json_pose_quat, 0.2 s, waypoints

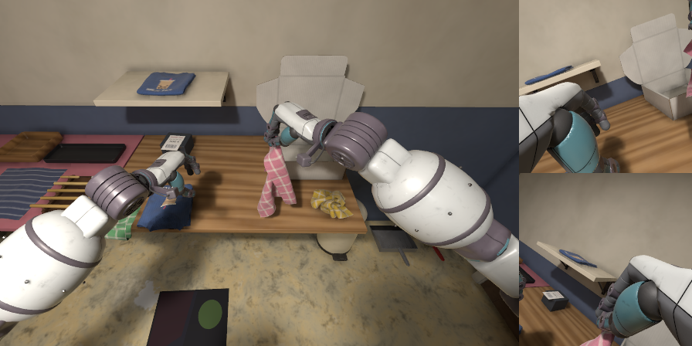R 694 -35 1137, 44 39 -81, 74 35 57, 0, tips 22 51 154, 30 63 155, 6 60 154. L 661 202 1006, 35 -26 -90, -93 -1 -36, 50, tips 21 -23 153, 30 -93 155, 6 -93 155. Base. Head 0 43. Camera 165 0 1503, 73 0 -68, 0 -100 0
{"right": {"position": [0.694, -0.035, 1.137], "rotation": [0.094, 0.488, 0.817, 0.292], "gripper": 0.000, "thumb": [0.022, 0.051, 0.154], "index": [0.030, 0.063, 0.155], "middle": [0.006, 0.060, 0.154]}, "left": {"position": [0.661, 0.202, 1.006], "rotation": [0.035, -0.675, 0.703, -0.222], "gripper": 0.050, "thumb": [0.021, -0.023, 0.153], "index": [0.030, -0.093, 0.155], "middle": [0.006, -0.093, 0.155]}, "base": [0.000, 0.000, 0.000], "head": [-0.001, 0.752]}

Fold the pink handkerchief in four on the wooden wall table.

{"right": {"position": [0.693, -0.030, 1.149], "rotation": [0.094, 0.522, 0.791, 0.306], "thumb": [0.022, 0.067, 0.148], "index": [0.029, 0.052, 0.151], "middle": [0.007, 0.056, 0.152]}, "head": [-0.003, 0.752]}
